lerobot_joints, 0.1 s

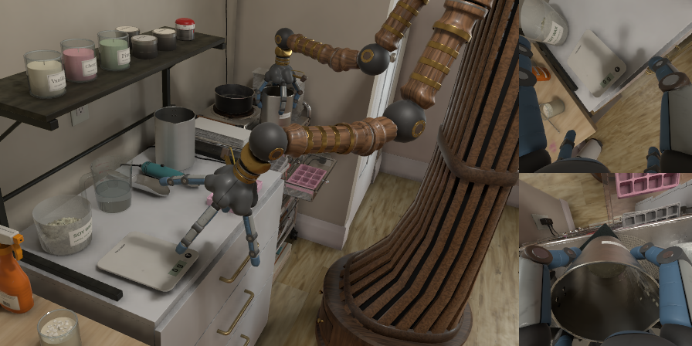R joints -39 24 78 87 -23 -92 -58, 596 -394 233, 1 1 -100, 94 33 1, 125, tips 0 -71 178, 71 1 178, 0 74 179, -73 1 179. L joints 43 18 -3 81 20 -79 33, 662 616 301, 46 -4 -89, -26 -96 -10, 195, tips 0 110 179, 146 0 157, 0 -109 179, -146 0 158. Torso joints 610. Camera 453 1532 992, 9 -86 -50, -99 -14 8
{"right_j1.pos": -38.7, "right_j2.pos": 24.3, "right_j3.pos": 77.8, "right_j4.pos": 86.9, "right_j5.pos": -22.7, "right_j6.pos": -92.1, "right_j7.pos": -58.0, "right_grip.pos": 64, "right_thumb_x.pos": 0.0, "right_thumb_y.pos": -70.6, "right_thumb_z.pos": 178.4, "right_index_x.pos": 71.4, "right_index_y.pos": 0.9, "right_index_z.pos": 178.3, "right_middle_x.pos": 0.0, "right_middle_y.pos": 73.6, "right_middle_z.pos": 179.0, "right_ring_x.pos": -72.8, "right_ring_y.pos": 1.0, "right_ring_z.pos": 179.1, "left_j1.pos": 42.9, "left_j2.pos": 17.6, "left_j3.pos": -2.9, "left_j4.pos": 81.5, "left_j5.pos": 20.4, "left_j6.pos": -78.9, "left_j7.pos": 32.8, "left_grip.pos": 100, "left_thumb_x.pos": 0.0, "left_thumb_y.pos": 109.6, "left_thumb_z.pos": 179.2, "left_index_x.pos": 146.1, "left_index_y.pos": 0.0, "left_index_z.pos": 157.2, "left_middle_x.pos": -0.4, "left_middle_y.pos": -109.3, "left_middle_z.pos": 179.1, "left_ring_x.pos": -145.7, "left_ring_y.pos": 0.0, "left_ring_z.pos": 157.7, "t1.pos": 609.7}

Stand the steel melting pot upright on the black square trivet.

{"right_j1.pos": -38.7, "right_j2.pos": 23.6, "right_j3.pos": 77.7, "right_j4.pos": 85.1, "right_j5.pos": -21.9, "right_j6.pos": -89.8, "right_j7.pos": -57.5, "right_grip.pos": 56, "right_thumb_x.pos": 0.0, "right_thumb_y.pos": -49.8, "right_thumb_z.pos": 174.6, "right_index_x.pos": 39.6, "right_index_y.pos": 1.9, "right_index_z.pos": 172.3, "right_middle_x.pos": 1.6, "right_middle_y.pos": 40.5, "right_middle_z.pos": 173.9, "right_ring_x.pos": -40.9, "right_ring_y.pos": 0.7, "right_ring_z.pos": 174.1, "left_j1.pos": 42.9, "left_j2.pos": 17.6, "left_j3.pos": -2.9, "left_j4.pos": 81.5, "left_j5.pos": 20.4, "left_j6.pos": -78.9, "left_j7.pos": 32.8, "left_grip.pos": 100, "left_thumb_x.pos": 0.0, "left_thumb_y.pos": 109.7, "left_thumb_z.pos": 179.1, "left_index_x.pos": 145.2, "left_index_y.pos": 0.0, "left_index_z.pos": 157.6, "left_middle_x.pos": -0.4, "left_middle_y.pos": -110.1, "left_middle_z.pos": 179.7, "left_ring_x.pos": -145.8, "left_ring_y.pos": 0.0, "left_ring_z.pos": 157.6, "t1.pos": 609.7}
